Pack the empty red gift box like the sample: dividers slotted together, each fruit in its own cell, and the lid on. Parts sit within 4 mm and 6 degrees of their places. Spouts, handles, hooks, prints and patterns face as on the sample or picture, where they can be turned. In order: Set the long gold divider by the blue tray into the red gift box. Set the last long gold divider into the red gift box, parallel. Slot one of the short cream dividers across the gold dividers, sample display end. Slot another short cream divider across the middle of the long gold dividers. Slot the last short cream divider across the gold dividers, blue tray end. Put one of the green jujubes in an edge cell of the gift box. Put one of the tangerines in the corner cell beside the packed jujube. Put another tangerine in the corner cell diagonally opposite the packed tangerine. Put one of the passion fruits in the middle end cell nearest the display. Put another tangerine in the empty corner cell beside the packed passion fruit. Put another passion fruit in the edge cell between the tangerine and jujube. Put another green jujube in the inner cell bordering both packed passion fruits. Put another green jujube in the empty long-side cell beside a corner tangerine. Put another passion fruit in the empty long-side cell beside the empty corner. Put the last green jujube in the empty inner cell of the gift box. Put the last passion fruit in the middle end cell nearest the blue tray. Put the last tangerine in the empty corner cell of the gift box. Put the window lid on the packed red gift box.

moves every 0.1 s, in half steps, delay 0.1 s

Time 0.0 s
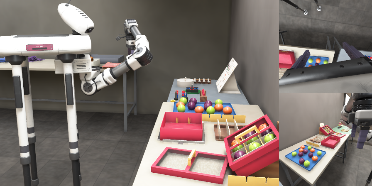C513 R489576802500600500481500598110e507559725

hold
B501499500
B502496498
B504492497
B505488495
B508484493
B510480491
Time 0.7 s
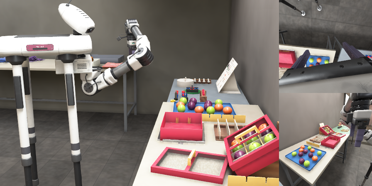C513 R492576798501600500482500598110e510559719

B512476490
B513472489
B514469487
B515466485
B517464484
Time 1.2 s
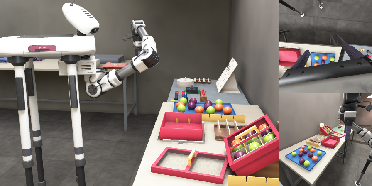C513 R503576781501600500486500599110e518559700

B518461484
B520459483
B520457482
B521455481
B521454480
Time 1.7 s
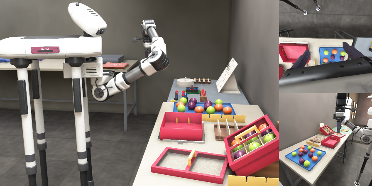C513 R519576754500600500492500600110e530559672

B522453480
B522452480
B522452480
B522452480
B522453480
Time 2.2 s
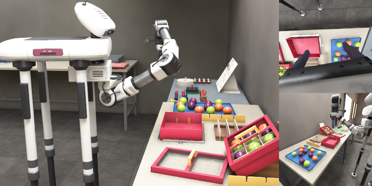C513 R536576721500600500499500600110e540559639

B522454480
B521455481
B520457482
B519459483
B518461483
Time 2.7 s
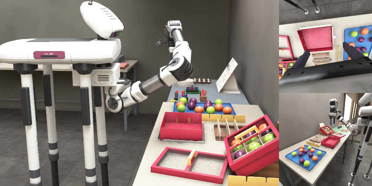C513 R550576689500600500506500600110e548559607

B517463484
B516466486
B515470487
B513473489
B511477490
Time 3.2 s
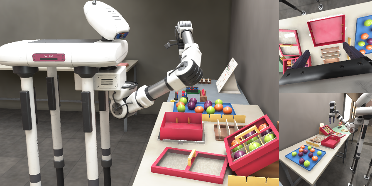C513 R559576664500600500511500599110e553559583

B509480492
B508484493
B506488495
B504493496
B501497498
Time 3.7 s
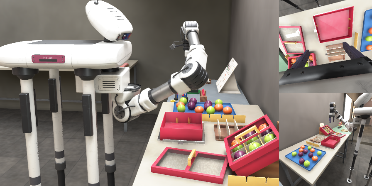C513 R563576652500600500513500599110e555559572

hold
hold
hold
hold
R508506507500500500460
R515514516500500500460
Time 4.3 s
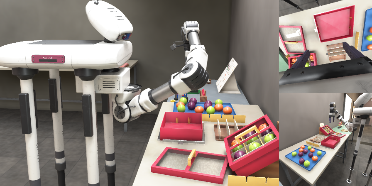C513 R563576651500600500513500599110e555559572

R530528532500500500460
R545540544
R557550557500502500460
R562556563502502499460
R567560567502500499460
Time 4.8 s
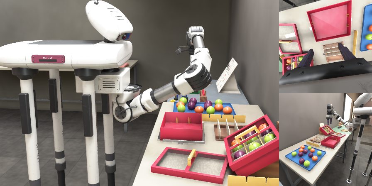C513 R573585662500600500514500599070e561563582

R567560567500500497460
R567560567500500497466
R566558568
R569560568502502499500
R569558568
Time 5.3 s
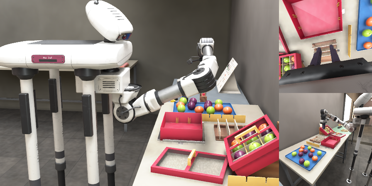C513 R590600678500600500514500599028e569570597

R567560567
R566558568
R569558568
R569558568500502497500
R567560567
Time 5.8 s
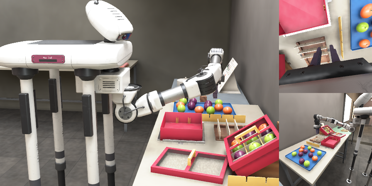C513 R608615695500600500515500599028e573578617

R567560567
R565564563
R557568557
R539570540
R522566521
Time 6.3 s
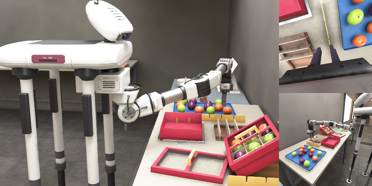C513 R623632710500600499516501599028e571588639

R509546508
R504526502
hold
hold
hold
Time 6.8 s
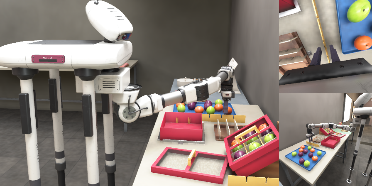C513 R625640712501600500516500599028e572591640

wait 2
R496506498
R492516496
R492530496
R496540498
R497536500
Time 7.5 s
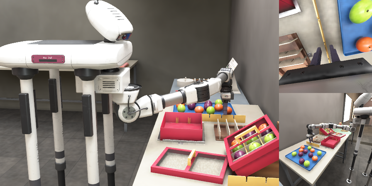C513 R624644712501600500516500599028e573593637

R498526501
R500512500
R500504500
hold
R500500500500500500472
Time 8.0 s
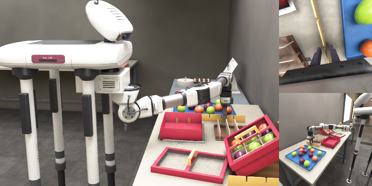C513 R623649712501600500516500599028e573595637

hold
hold
hold
hold
hold
hold
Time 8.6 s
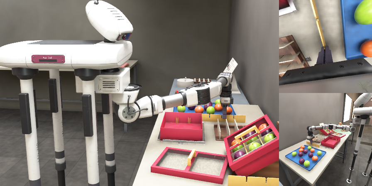C513 R623649712501600500516500599002e573595637

hold
R500488500
R500472500
R500448500
R500432500
R500432500
R498442501500502500500
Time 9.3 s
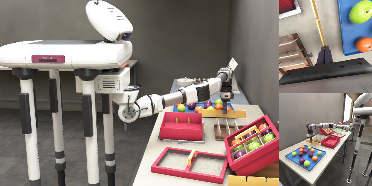C513 R624638712501600500516500599002e572589638

R497450500500510500500
R493454495500520500500
R483458485500530500500
R471464477500536500500
R458476466500538500500
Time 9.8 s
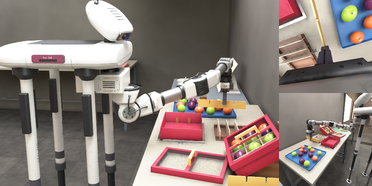C513 R621626710501600500532500595002e571583635

R449488458501540502500
R444498455501540502500
R441500454500540503500
R441502454500538503500
R441502454501540502500
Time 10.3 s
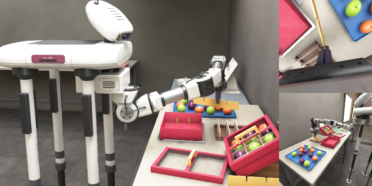C513 R608623700501600500562499578002e574579616

R441500454501540502500
R441500454500540503500
R441500454500540503500
R443500453500540503500
R443500453500540500500
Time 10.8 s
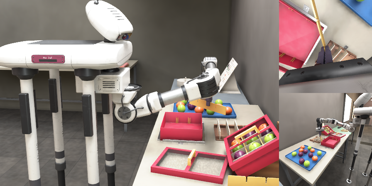C513 R593623688501600500585499552002e572576600

R443502453500540500500
R443500456500540500500
R443500456500540503500
R441500454500538503500e483490452
R443500456500538503500e490510452
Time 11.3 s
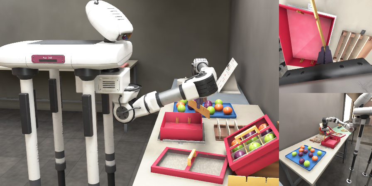C513 R578623677501600500598499519002e567572586

R445502456500540500500e490512455
R451508460500540500500
R464518470498534501500
R479528483500526503500
R492526493
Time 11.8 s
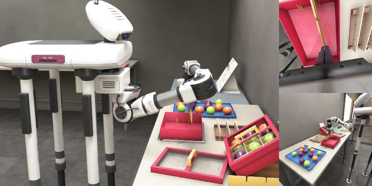C513 R566626668501600500599499487002e564573578

R497516500500504500500
R500506500
R500502500
hold
hold
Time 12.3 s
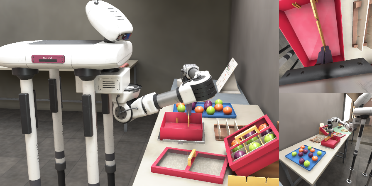C513 R566629667501600500599499483002e564573577

hold
R500502500
R501506502
R501510504497500500500
R501512504
R500512503
R500512500
